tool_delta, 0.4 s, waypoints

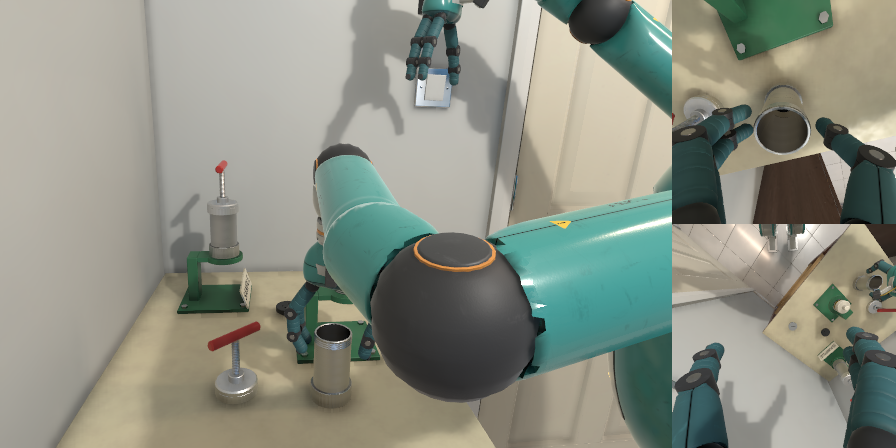R 179 -57 812, 0 100 0, -63 0 -77, 126, tips 0 -75 146, 12 74 147, -12 74 147. L 9 316 518, -1 100 0, 98 1 -22, 68, tips 0 43 146, 12 -42 146, -12 -42 147. Base. Camera 400, 1 27 96, 100 -4 0

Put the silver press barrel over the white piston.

R500500500500499500500 L500500540499501500485t500491499i500508500m500508499 B500500500
